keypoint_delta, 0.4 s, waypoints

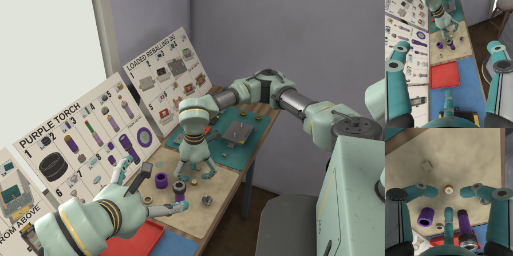R -2 757 746, 0 100 0, 15 0 -99, 44, tips 0 -30 133, 26 15 132, -26 15 132. L -103 512 442, 24 60 77, 96 -5 -26, 142, tips 0 82 147, 71 -41 147, -71 -41 147. Camera 794, -1 61 79, 100 1 0

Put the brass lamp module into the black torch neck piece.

R499528498502501487497501515t500506499i495497499m505497498 L500500500
